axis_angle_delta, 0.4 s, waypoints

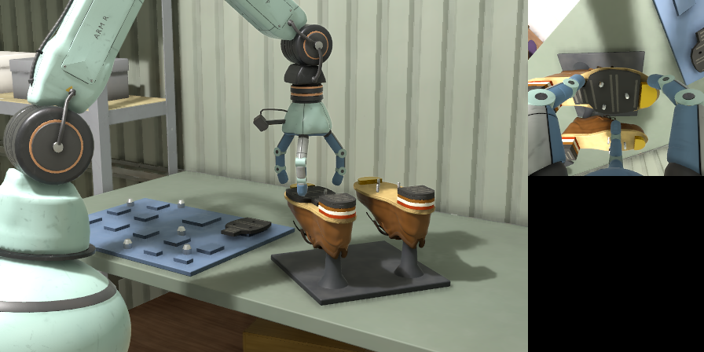R 394 -197 957, 0 -1 -100, 91 41 -1, 99, tips 0 -58 147, 50 29 147, -50 28 147. Base. Camera -780 -982 1295, 78 59 -23, 60 -80 -1

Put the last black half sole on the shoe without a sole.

position: 0.8 1.5 4.1; rotation: -0.18 0.64 0.75 0.6; gripper: 10.0; thumb: 0.0 0.0 0.0; index: 0.1 0.0 0.0; middle: -0.1 -0.1 0.0
